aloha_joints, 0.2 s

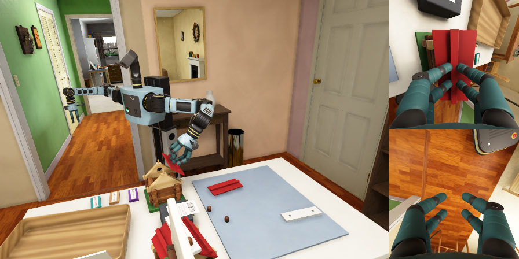R joints 95 109 -87 108 91 -98 -76, 309 -538 160, 0 0 -100, 26 96 0, 26, tips 18 -21 131, 19 21 131, -19 22 131, -19 -21 131. L joints 98 128 -91 93 -60 76 -63, 287 606 181, 58 -27 -77, 69 -34 64, 6, tips 18 11 130, 19 -11 131, -19 -11 131, -19 11 131. Torso joints 656. Base. Camera 868 1317 674, -66 -66 -36, -69 72 -5
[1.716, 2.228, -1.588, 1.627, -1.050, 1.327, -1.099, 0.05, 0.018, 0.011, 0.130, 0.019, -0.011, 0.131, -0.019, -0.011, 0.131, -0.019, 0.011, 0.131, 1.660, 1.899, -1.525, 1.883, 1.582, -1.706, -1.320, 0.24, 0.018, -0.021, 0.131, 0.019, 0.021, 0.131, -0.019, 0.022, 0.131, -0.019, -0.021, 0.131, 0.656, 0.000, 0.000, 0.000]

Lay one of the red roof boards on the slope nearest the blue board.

[1.719, 2.229, -1.621, 1.638, -1.052, 1.295, -1.105, 0.00, 0.018, -0.019, 0.112, 0.019, 0.033, 0.093, -0.019, 0.032, 0.094, -0.019, -0.032, 0.095, 1.660, 1.899, -1.525, 1.883, 1.582, -1.706, -1.320, 0.24, 0.018, -0.021, 0.131, 0.019, 0.021, 0.131, -0.019, 0.021, 0.131, -0.019, -0.021, 0.131, 0.656, 0.000, 0.000, 0.000]
